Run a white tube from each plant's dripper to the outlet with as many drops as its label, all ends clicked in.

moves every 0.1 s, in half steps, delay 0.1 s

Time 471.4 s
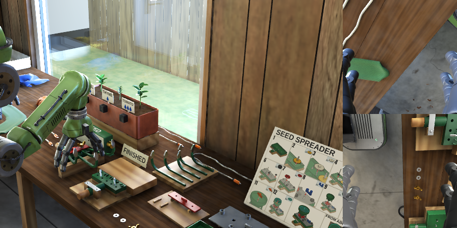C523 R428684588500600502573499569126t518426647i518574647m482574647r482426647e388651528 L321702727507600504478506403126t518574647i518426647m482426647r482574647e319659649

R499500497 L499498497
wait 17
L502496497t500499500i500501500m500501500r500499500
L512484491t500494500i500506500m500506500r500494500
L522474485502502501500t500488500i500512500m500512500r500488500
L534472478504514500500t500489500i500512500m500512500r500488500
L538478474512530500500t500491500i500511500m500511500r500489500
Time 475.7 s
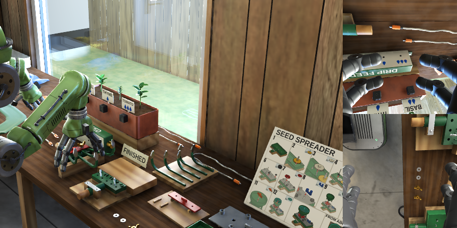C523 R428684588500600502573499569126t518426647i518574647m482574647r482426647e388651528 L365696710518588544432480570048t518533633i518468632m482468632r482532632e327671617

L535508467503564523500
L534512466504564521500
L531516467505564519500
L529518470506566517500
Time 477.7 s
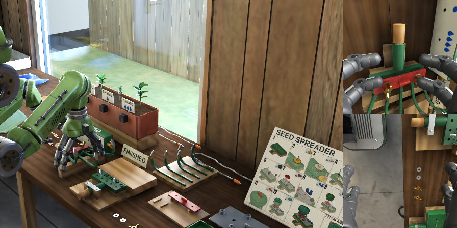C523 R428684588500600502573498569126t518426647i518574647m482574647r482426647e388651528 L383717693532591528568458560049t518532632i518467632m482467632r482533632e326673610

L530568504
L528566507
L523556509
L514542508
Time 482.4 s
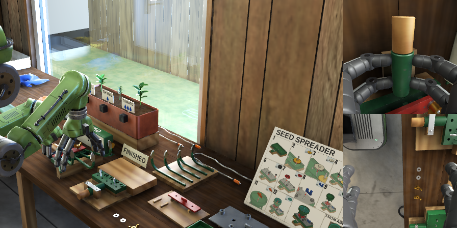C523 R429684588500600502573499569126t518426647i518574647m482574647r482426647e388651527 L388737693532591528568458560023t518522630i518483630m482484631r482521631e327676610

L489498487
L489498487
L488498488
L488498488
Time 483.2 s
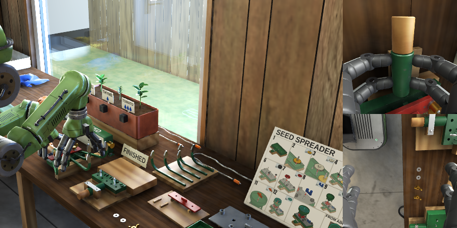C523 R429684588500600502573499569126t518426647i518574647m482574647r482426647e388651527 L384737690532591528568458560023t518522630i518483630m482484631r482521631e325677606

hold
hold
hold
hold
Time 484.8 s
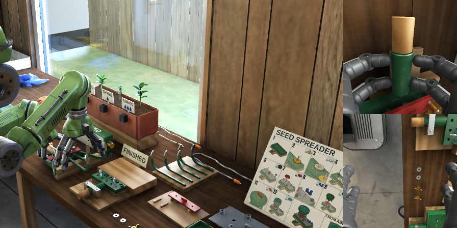C523 R429684588500600502573499569126t518426647i518574647m482574647r482426647e388651528 L384737689532591527568458560026t518524630i518481631m482482631r482522631e324676606

Lt500508501i500488500m500487499r500510500
Lt500506501r500507499
hold
hold
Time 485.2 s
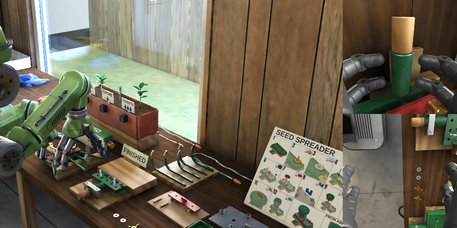C523 R428684588500600502573499569126t518426647i518574647m482574647r482426647e388651528 L384737689532591527568458560045t518532631i518471631m482471631r482531631e324676606

Lm500499500
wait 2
R505494503t500505500i500495500m500495500r500505500 L499492497
R513484514503500499500t500511500i500489500m500489500r500511500 L502478497
R530474529505500496500t500511500i500489500m500489500r500511500 L505460499
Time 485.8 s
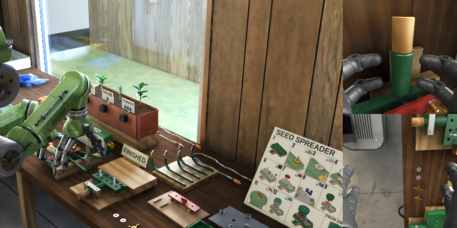C523 R429684588500600502573499569126t518427647i518573647m482573647r482427647e388650528 L384736689532591527568458560048t518532631i518468631m482468630r482532630e324676606

R549470543510502492500t500510499i500489499m500489499r500511499 L508440502501500498500
R573474542509504489500t500507500i500489500m500489500r500511500 L514420508504500498500
R594478529507508488500t500506500i500489500m500489500r500511500 L522404513506502497500
R605484510505512487500t500505500i500488500m500488500r500512500 L531396511508502498500
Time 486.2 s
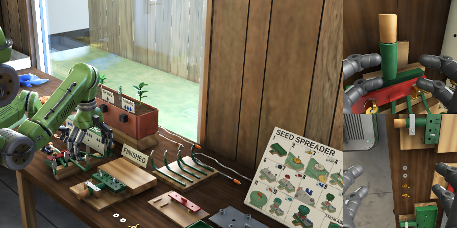C523 R437679595504600506573493568103t518440647i518559647m482559647r482441647e394650536 L386727690532590528568457559048t518532631i518468631m482468630r482532630e325675607

R609490492509512484500t500506500i500489499m500489499r500511499e540514523 L537394503512502500500
R602494483517512480500t500507500i500489494m500489494r500511494e529526505 L548400489513502498500e516476512
R592496482522510474500t500508500i500488488m500488488r500512488e517542494 L559410474512502495500e509482505
R577498487522510474500t500509498i500487485m500487485r500513485 L570426460510504492500
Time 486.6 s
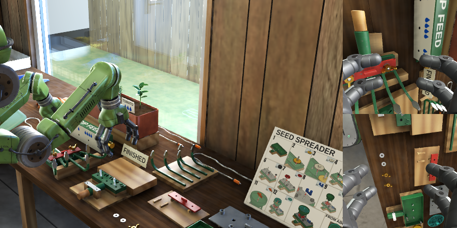C523 R462676597515598512577480561079t518448647i518544645m482544645r482456645e403652542 L394703691534587535568451555048t518532631i518468631m482468630r482532630e328671610

R563500495520508477500t500509494i500489489m500489489r500511489 L580448447504506489500
R546498501516506481500t500509491i500497494m500497494r500503494 L587464442501506487500
R527502502509502489500t500510488i500497498m500497498r500502498 L587482438498508483500
R512500500t500511489i500499500m500499500r500501500 L585494434495510481500
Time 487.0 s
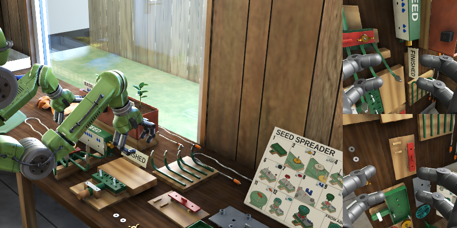C523 R476676596531592524576461552054t518460641i518530631m482530631r482470631e405660541 L411691681541583538566444550048t518532631i518468631m482468630r482532630e332669610

R503500499501500498500t500512497i500489497m500489497r500511497 L582498427492510479500
Rt500496504i500499500m500499500r500501500 L578500423492510479500
Rt500497501 L572500417492510479500
R497498498t500499496 L563502416493510480500
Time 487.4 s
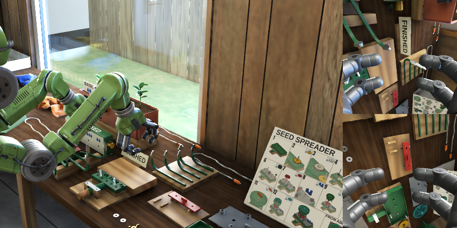C523 R478677596533591526575458551037t518472633i518525629m482525629r482475629e406661541 L427690668553579532562438549048t518532631i518468631m482468630r482532630e334671608

Rt500504495r500498501 L552500419496508484500
Rt500505497i500492497m500492497r500508497 L541502434498506487500
Rt500512496i500480491m500480491r500520491 L532502456
Rt500501500i500502501m500502501r500498501 L520500477500502496500
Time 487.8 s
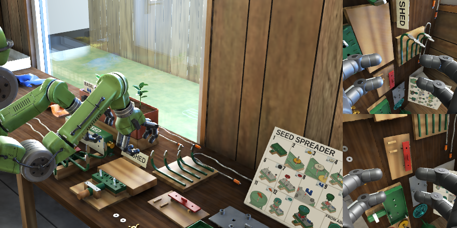C523 R478676596533591526575458551040t518471631i518527630m482527630r482473630e405661541 L441690649564572526556432548048t518532631i518468631m482468630r482532630e334673605

Rr500492503
hold
L497498501
hold
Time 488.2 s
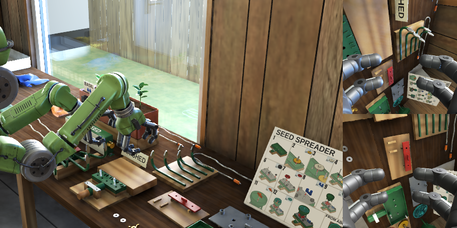C523 R478676596533591526575458551038t518473631i518526630m482526630r482473630e405661541 L444690647566571525555431547048t518532631i518468631m482468630r482532630e335673605

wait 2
R497498498 L497500498
hold
L496500500
hold
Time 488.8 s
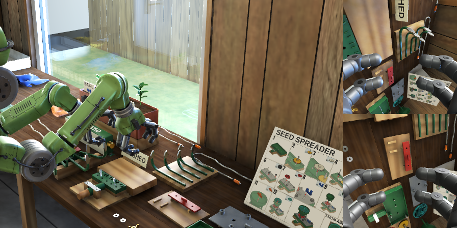C523 R478676596533591526575458551040t518472631i518528631m482528631r482472630e405661541 L444690646566571525556431547048t518532631i518468631m482468630r482532630e335673605

hold
L498498499
B501504500
B502511500
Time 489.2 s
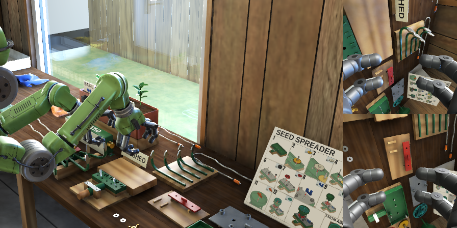C523 R478676596533591526575458551040t518472631i518528631m482528631r482472630e405661541 L444690647566571525556431547048t518532631i518468631m482468630r482532630e335673605

B504520500
B506528501
R490496508 B508536501
B509542501
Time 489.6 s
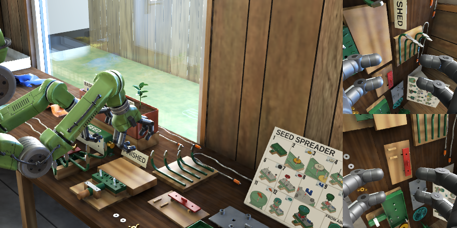C523 R473676604533591526575458551040t518472631i518528631m482528631r482472630e401661547 L439690654566571526556431547048t518532631i518468631m482468630r482532630e331673612

B510549500
B511554501
B512559501
B513562501
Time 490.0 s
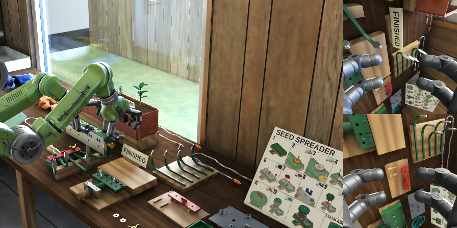C523 R463676620533591526575458552040t518472631i518528631m482528631r482472630e391661565 L429690671566571526555431547048t518532631i518468631m482468630r482532630e320673629

B514565501
B515567501
B515569501
B514568501
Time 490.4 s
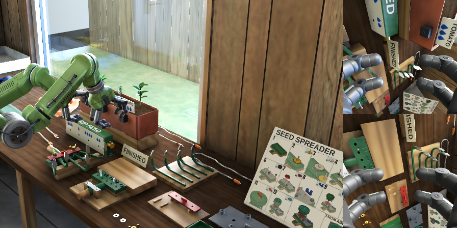C523 R447676648533591526575458552040t518472631i518528631m482528631r482472630e377661589 L413690698566571526555431547048t518532631i518468631m482468630r482532630e306673653

B514567501
B514565501
B513562501
B512558501
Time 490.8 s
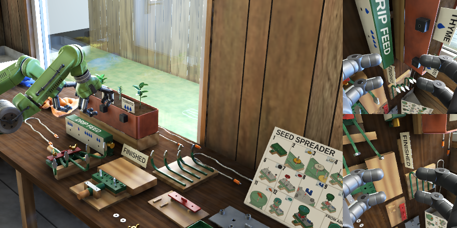C523 R432676673533591526574458552040t518472631i518528631m482528631r482472630e362661614 L398690724566571526555431548048t518532631i518468631m482468630r482532630e291673678

B511553501
B510547501
B508540500
B507533500
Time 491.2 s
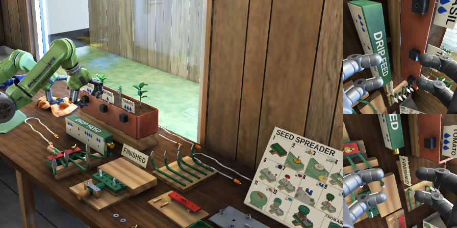C523 R420676693533591526574458552040t518472631i518528631m482528631r482472630e350661634 L386690743566571526555431548048t518532631i518468631m482468630r482532630e278673698

B506526500
B504518501
B502509500
hold
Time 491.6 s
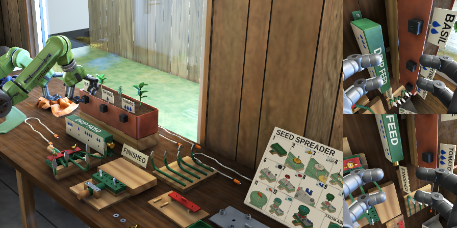C523 R415676702533591526574458552040t518472631i518528631m482528631r482472630e344661644 L380690752566571526555431548048t518532631i518468631m482468630r482532630e272673708

hold
hold
hold
hold
